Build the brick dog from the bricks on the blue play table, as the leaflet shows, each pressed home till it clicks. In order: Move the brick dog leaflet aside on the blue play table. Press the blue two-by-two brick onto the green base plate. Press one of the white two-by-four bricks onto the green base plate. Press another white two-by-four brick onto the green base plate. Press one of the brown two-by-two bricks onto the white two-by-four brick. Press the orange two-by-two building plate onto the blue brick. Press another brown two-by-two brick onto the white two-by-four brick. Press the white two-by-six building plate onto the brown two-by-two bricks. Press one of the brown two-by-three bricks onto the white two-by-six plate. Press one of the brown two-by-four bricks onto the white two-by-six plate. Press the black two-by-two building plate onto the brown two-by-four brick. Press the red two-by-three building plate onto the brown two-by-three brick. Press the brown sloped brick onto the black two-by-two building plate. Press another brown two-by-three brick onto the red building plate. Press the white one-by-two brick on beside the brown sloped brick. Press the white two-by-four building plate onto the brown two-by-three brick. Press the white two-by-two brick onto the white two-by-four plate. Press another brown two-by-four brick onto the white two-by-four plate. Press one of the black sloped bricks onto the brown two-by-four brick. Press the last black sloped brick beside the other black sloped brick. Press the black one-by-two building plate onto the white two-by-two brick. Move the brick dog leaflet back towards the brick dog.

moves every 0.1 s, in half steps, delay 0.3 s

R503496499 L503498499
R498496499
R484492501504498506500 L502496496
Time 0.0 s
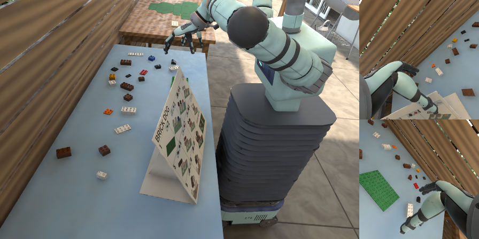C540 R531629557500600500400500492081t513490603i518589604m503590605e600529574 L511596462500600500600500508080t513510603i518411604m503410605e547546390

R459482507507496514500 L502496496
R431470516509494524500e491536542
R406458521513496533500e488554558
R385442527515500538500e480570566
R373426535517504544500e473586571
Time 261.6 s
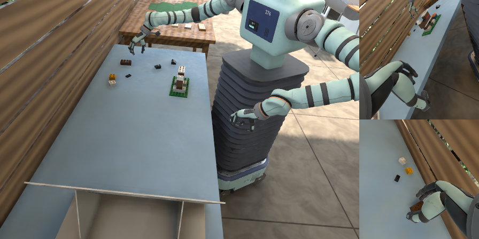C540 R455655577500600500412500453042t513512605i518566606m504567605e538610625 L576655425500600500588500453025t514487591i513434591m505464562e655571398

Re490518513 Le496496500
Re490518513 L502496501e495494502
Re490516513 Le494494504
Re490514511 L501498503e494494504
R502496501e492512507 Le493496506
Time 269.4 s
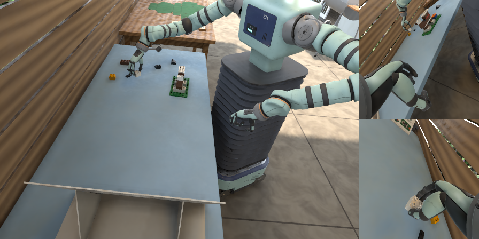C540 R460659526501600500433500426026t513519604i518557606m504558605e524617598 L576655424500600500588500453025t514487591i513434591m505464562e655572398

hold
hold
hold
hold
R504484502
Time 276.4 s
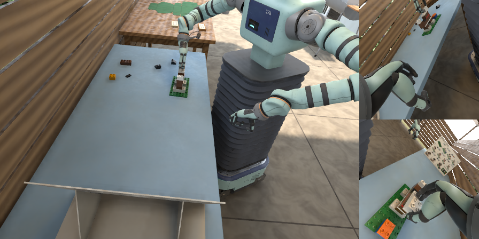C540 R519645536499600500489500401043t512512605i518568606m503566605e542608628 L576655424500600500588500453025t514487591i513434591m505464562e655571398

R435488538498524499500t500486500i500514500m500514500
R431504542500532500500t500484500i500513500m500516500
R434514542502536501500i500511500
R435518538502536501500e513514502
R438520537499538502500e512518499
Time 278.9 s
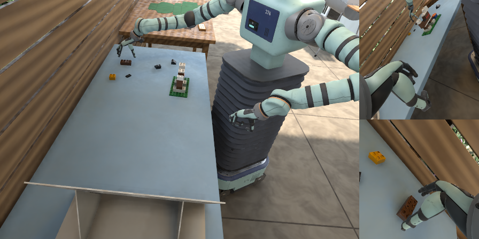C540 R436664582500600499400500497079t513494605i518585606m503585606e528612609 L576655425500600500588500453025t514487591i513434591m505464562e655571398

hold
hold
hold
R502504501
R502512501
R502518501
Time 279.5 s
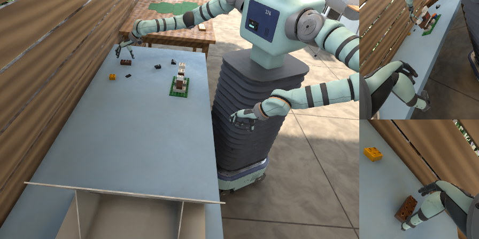C540 R435666582500600500400500497079t513494605i518585606m503585606e528612608 L576655425500600500588500453025t514487591i513434591m505464562e655571398

R502522501
R502520501
R502516501t500502500m500498500
R502510501t500505500i500498500m500496500
R502506501
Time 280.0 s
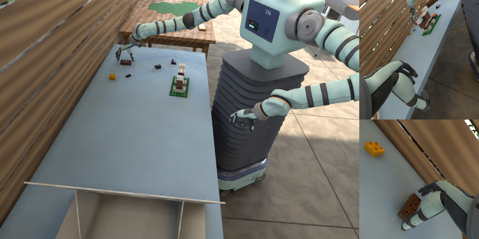C540 R435672582500600500400500497079t513494605i518585606m503585606e528614606 L576655425500600500588500453025t514487591i513434591m505464562e655571398

R502502501t500504500i500498500m500496500
Rt500504500i500497500m500496500
Rt500504500i500497500m500495500
Rt500504500i500497500m500495500
Rt500504500i500497500m500495500
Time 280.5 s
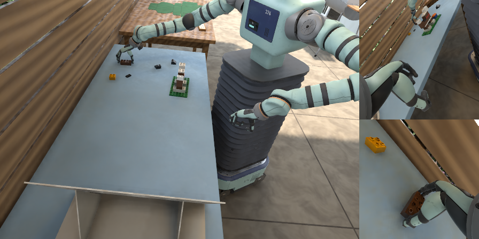C540 R435674582500600500400500497069t513499605i518582606m503580606e528614605 L576655425500600500588500453025t514487591i513434591m505464562e655571398

Rt500501500m500499500
R502494501t500499500i500497500
R502484501m500501500
R505474498
R519462489i500498500
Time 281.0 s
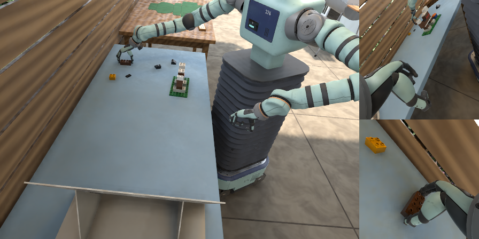C540 R435674582500600500400500497062t513502605i518577606m503576606e528614605 L576655425500600500588500453025t514487591i513434591m505464562e655571398

R537454478i500497500
R555452464500502500500
R571454454500504500500t500504501i500500499m500499500
R578458448t500515500i500494500m500495499
R579460447498504499500t501526498i500487500m500492499
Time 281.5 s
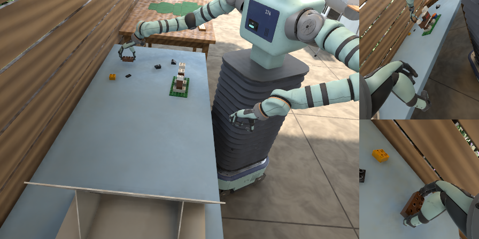C540 R443664577499600500400499498063t513501605i518575606m503577606e532615612 L576655425500600500588500453025t514487591i513434591m505464562e655571398

R579460447t501527497i500484500m500491499
R579460447499504497500t501526497i499482499m500489499
R579460447499504497500i499481499
R579460447501504498500
R581460446501504498500
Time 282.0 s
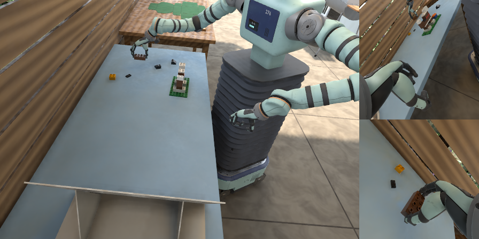C540 R464653563499600500400499502058t513505605i518575606m503576605e541621615 L576655425500600500588500453025t514487591i513434591m505464562e655571398

R581460446499504497500
R579460447501504498500
R579460447501504498500
R579464445501504498500
R582468444501504498500
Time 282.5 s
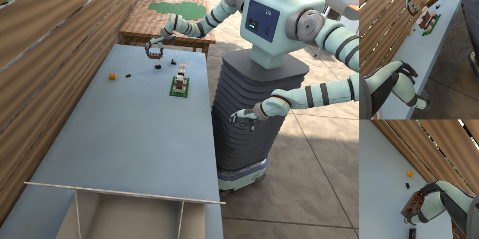C540 R485642549499600500400499506058t513505605i517575606m503575605e545629606 L576655424500600500588500453025t514487591i513434591m505464562e655571398

R582474444501504498500
R582484444501504498500
R576502448500504500500
R565518456e542512471
R544534472e514502513
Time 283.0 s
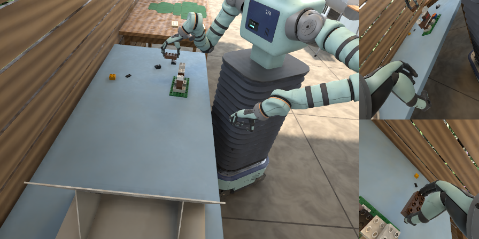C540 R507635534499600500400499509058t513505605i517575606m503575605e559641580 L576655424500600500588500453025t514487591i513434591m505464562e655571398

R524544487e493496539
R510538498e487494536
R502524501e489496523
R502510501e492496512
hold
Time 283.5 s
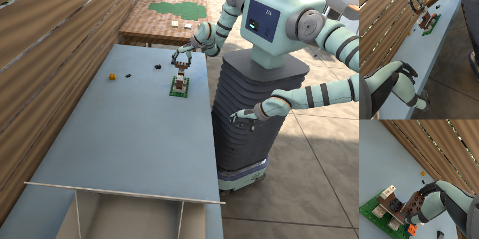C540 R518645527499600500401499510058t513505605i517575606m503575605e562642583 L576655424500600500588500453025t514487591i513434591m505464562e655572398

hold
hold
L501496503
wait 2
R499498506
R500498509500498500500
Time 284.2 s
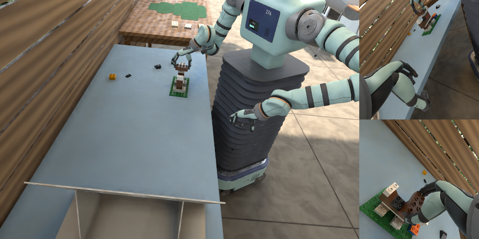C540 R518646527499600500401499510058t513505605i517575606m503575605e562642585 L576655424500600500588500453025t514487591i513434591m505464562e655571398

R502500510
R501502507500498500500
R502504505
R501504503
R501502503
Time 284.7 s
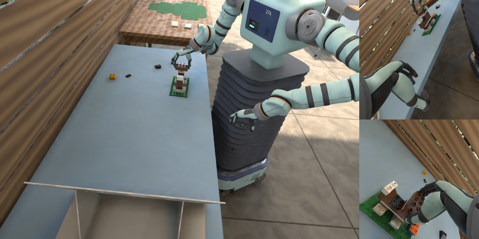C540 R518647528499600500400499509058t513505605i517575606m503575605e561641587 L576655424500600500588500453025t514487591i513434591m505464562e655571398

R501500503
Rt500526497m501490499
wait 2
R501504503t500529496i500480499m501489499
R501508503t501530495i500480498
R501510503
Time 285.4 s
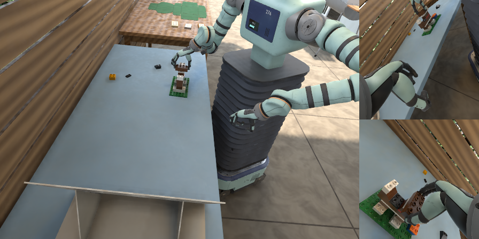C540 R518647528499600500400499509058t513504605i517575606m503575605e561641588 L576655424500600500588500453025t514487591i513434591m505464562e655571398

R501514503
R501514503
R501514503
hold
hold
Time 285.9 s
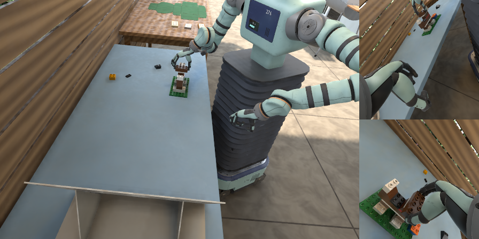C540 R518649528499600500400499509058t513504605i518574605m504575605e560640590 L576655424500600500588500453025t514487591i513434591m505464562e655571398

R501506503
R501498503t501523498i499485500m500492500
R501498503t500508500i500495500m500497500
Rt500499500i500501500m500501500
Rt500499500i500501500m500501500
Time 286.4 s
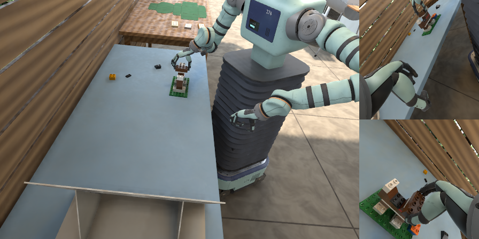C540 R518648528499600500400499509058t513504604i518574605m504575605e560641589 L576655424500600500588500453025t514487591i513434591m505464562e655572398

Rt500498500i500502500m500502500
Rt500498500i500502500m500502500
Rt500494500i500505500m500506500
Rt500494500i500506500m500506500
Ri500504500m500504500
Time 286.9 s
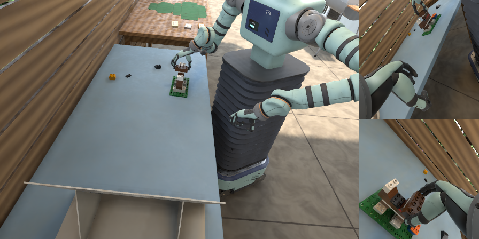C540 R518649528499600500400499509064t513501604i518577605m504578605e560641589 L576655424500600500588500453025t514487591i513434591m505464562e655571398

hold
R501496503
R499486502t500501500e497500492
R499474502
R496460505e522510458
R486452511500498500500t500503500i500497500m500497500e521510450
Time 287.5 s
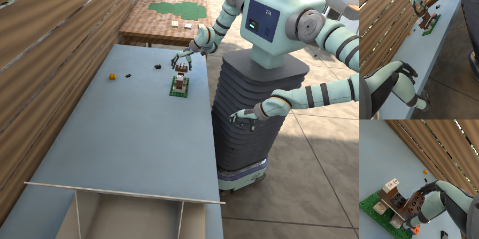C540 R518648529499600500400499509075t512495604i518583605m504583605e560641589 L576655424500600500588500453025t514487591i513434591m505464562e655571398

R465466523500492500500t500508500i500492500m500492500
R443486537500486500500t500512500i500488500m500488500
R427506547500482500500t500511500i500489500m500488500
R422520552500478500500i500496500m500498500
R427526560499474502500t500501500i500499500m500499500
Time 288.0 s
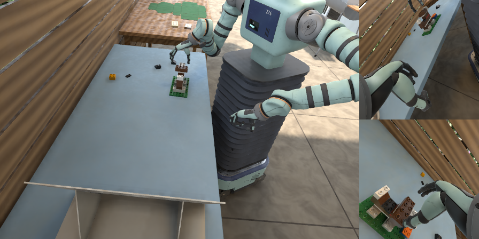C540 R510639533500600500400500503061t513503605i518576605m504576605e558640586 L576655424500600500588500453025t514487591i513434591m505464562e655571398

R434530568499474502500t500503500i500497500m500498500
R448530577497474501500t501513499i500490499m500493499
R460530585497474501500t500501500i500499500m500499500
R473532589499474502500i500501500m500499500
R483534592499474502500
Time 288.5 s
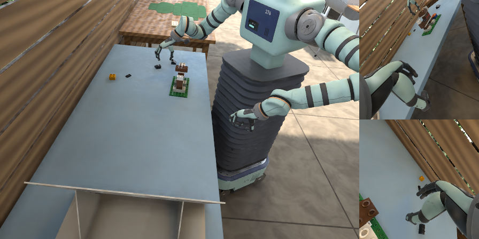C540 R492646547500600501402500482048t513510605i518569605m504570605e547624617 L576655425500600500588500453025t514487591i513434591m505464562e655571398

R489538588500478500500
R492542578500480500500
R495546557499486502500
R497544539499494502500
R499532520
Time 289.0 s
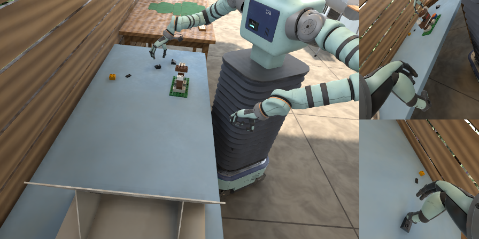C540 R485656570500600501408500460045t513510605i518568605m504568605e557611636 L576655425500600500588500453025t514487591i513434591m505464562e655571398

R502520505500500500500
R502508501
hold
hold
hold
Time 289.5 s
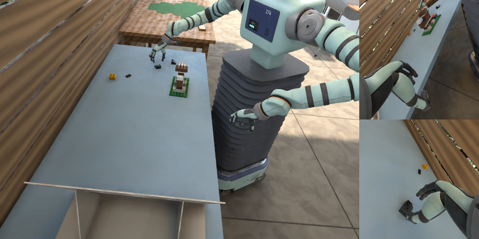C540 R484666577499600500410499456045t513510605i518568605m504568605e560612637 L576655425500600500588500453025t514487591i513434591m505464562e655571398

hold
R503506499
R503512499
R502518501
R502522501500502500500
R500520500
R502514501t500503500i500497500m500497500
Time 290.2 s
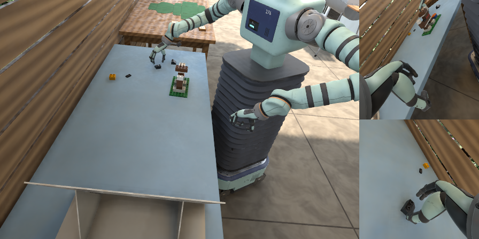C540 R485668577499600500410500456045t513510605i518568605m504568605e560613636 L576655425500600500588500453025t514487591i513434591m505464562e655571398

R502510501t500505500i500495500m500495500
R502508501m500495500
Rt500505500i500495500m500495500
Rt500504500i500495500m500495500
Rt500504500i500495500m500495500
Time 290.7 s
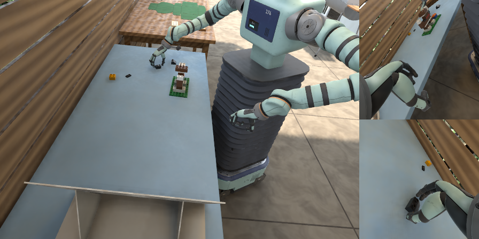C540 R485673577500600500410500456038t513514605i518564605m504564605e561616634 L576655425500600500588500453025t514487591i513434591m505464562e655571398

Rt500504500i500495500m500495500
Rt500501500i500495500m500495500
Ri500499500m500499500
R502496501t501511498i500494499m500497499
R502484501t502522494i499489496m500495497
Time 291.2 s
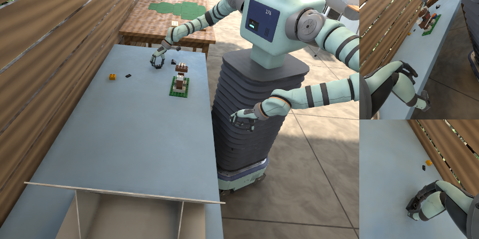C540 R485674577500600500410500456029t513516605i518558606m504558606e561616634 L576655425500600500588500453025t514487591i513434591m505464562e655571398

R503468499500498500500t502528491i499484495m500492497
R509448486500494500500t502526492m500492497
R517432475500486500500t502526492i500483495m500490497
R524434463500476500500
R530444455500468500500
R533452449498464499500
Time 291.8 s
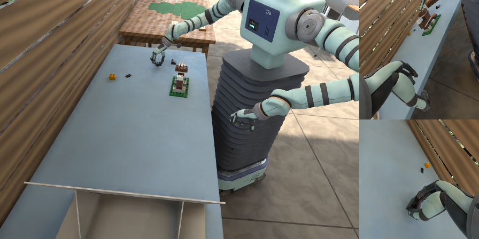C540 R486665575499600500412500453026t513519604i518558605m503558605e559611637 L576655425500600500588500453025t514487591i513434591m505464562e655571398

R532456447498462499500
R533460445500462500500
R536462444501462498500
R536462444499462497500
R536462444498462499500e466492484
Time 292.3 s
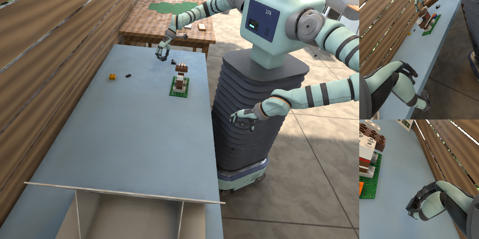C540 R494652562499600500430499428026t513519605i519557605m503558605e551602639 L576655425500600500588500453025t514487591i513434591m505464562e655571398

R536462444498462499500e464496478
R536462444498462499500e459494474
R536464444498462499500e458496471
R534466443498462499500e456500466
R536470442500466500500e455506459
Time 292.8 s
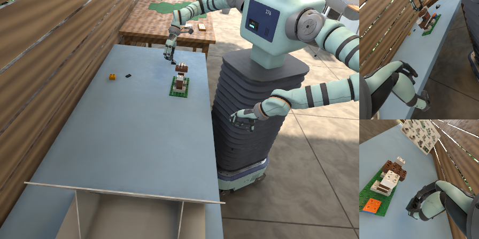C540 R504642547499600501459500409026t513519605i519557605m503558605e541599634 L576655424500600500588500453025t514487591i513434591m505464562e655571398

R536480442500470500500e462514455
R530500452499482497500
R521518466498492499500
R512524484
R505520498
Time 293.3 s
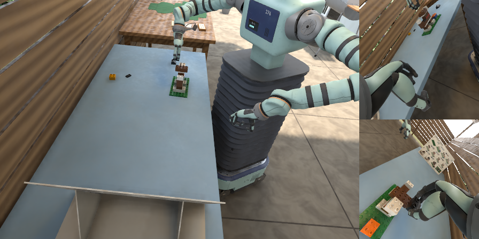C540 R513636531499600501489500401026t513519605i519557605m503558605e532602624 L576655424500600500588500453025t514487591i513434591m505464562e655571398

R501510503
hold
R502498501
hold
hold
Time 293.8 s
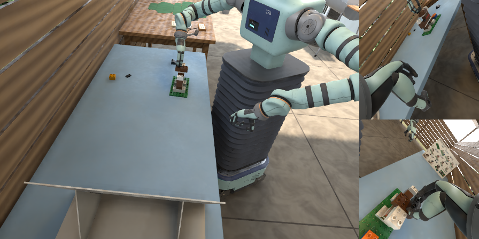C540 R515641528499600500491500400026t513519605i519557605m503558605e533606622 L576655424500600500588500453025t514487591i513434591m505464562e655571398

hold
R501498503
R501500503
R501502503500502500500
R502504501
R502504501
R502502501
hold
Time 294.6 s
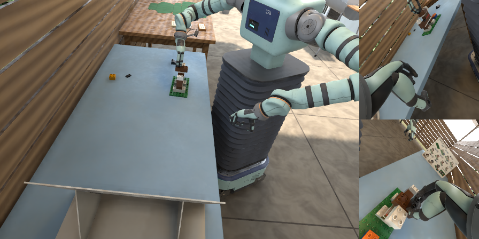C540 R515642528499600500490500401026t513519605i519557605m503558605e533606622 L576655424500600500588500453025t514487591i513434591m505464562e655571398

Rt504526491i498483494
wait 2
R501502503t504529489i499482493m501490496
R501506503t504530489i499481493m501489496
R501510503
R501514503
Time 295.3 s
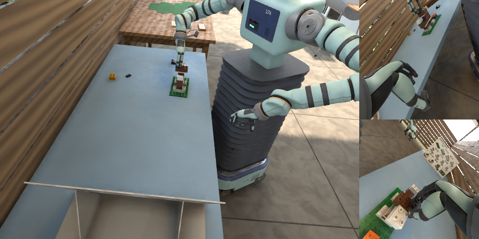C540 R515643528499600500490500400026t513519604i517557605m503558605e533606622 L576655424500600500588500453025t514487591i513434591m505464562e655571398

R499514502
R501514503
R501514503
hold
hold
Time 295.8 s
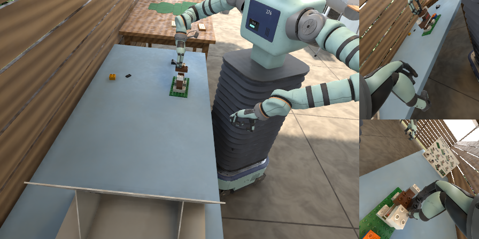C540 R515644528499600500490500400026t512519604i516557605m504557605e534607622 L576655424500600500588500453025t514487591i513434591m505464562e655571398

R501506503
R501498503t503523493i501486496m500492498
R501498503t501508498i500495499m500497499
R501498503t500499500i500501500m500501500
Rt500499500i499501500
Rt500498500i499502500m500502500
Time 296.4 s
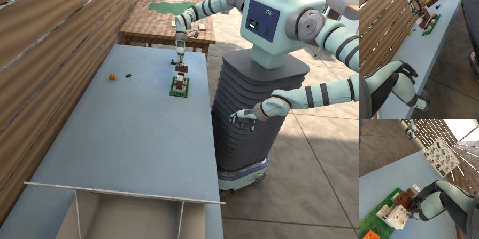C540 R515643528499600500490500400026t512518604i517557605m504558605e533607622 L576655424500600500588500453025t514487591i513434591m505464562e655572398

Rt500498500i499502500m500502500
Rt500494500i500505500m500506500
Ri501508500m500507500
Rt501496500i502506500m500505500
Rt501499500i502503500
R502496501
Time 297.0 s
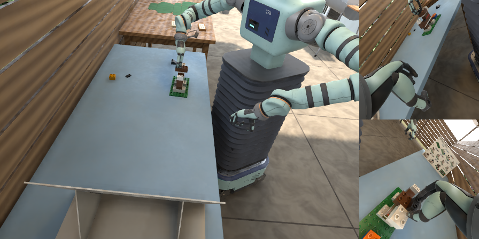C540 R515644528499600500490500400036t512514604i515562605m504562605e534607622 L576655424500600500588500453025t514487591i513434591m505464562e655571398

R502484501t500501500
R501470503t500501500
R500452509e488474507
R499442520t500498500i500502500m500502500e490462517
R498456546e509454537
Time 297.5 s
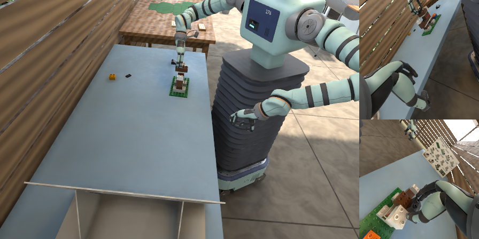C540 R515641528499600500490500401042t512512604i518566605m504566605e532605622 L576655424500600500588500453025t514487591i513434591m505464562e655571398

R495480571500498500500m500502500e534456558
R494508588501496498500e555462566
R494530597501496498500e566470562
R492544596500496500500e568480552
R491552593500496500500e568492543
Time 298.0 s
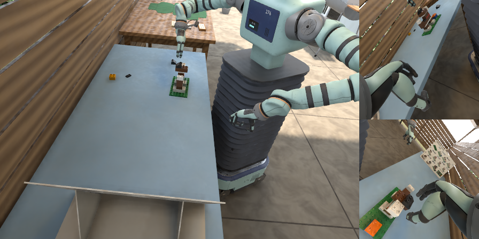C540 R514632540499600500491500400045t512510604i518568605m504568605e538594634 L576655424500600500588500453025t514487591i513434591m505464562e655571398

R492554591502496501500e562500532
R495556590e558506523
R495558590502496501500e552512516
R495558590e546516511
R494558588503496499500e539522506
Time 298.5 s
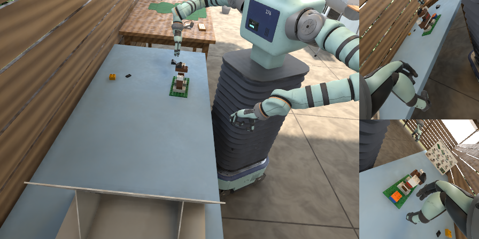C540 R511645565499600499495499400046t512510604i518568605m504568605e556592646 L576655425500600500588500453025t514487591i513434591m505464562e655571398

R494554583e530520501
R495546571502498501500
R497536556
R499524539
R500514522
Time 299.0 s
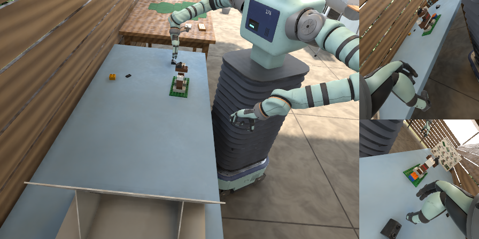C540 R509661589500600499498499400046t512510604i518568605m504568605e567597648 L576655425500600500588500453025t514487591i513434591m505464562e655571398

R502506510
hold
hold
hold
hold
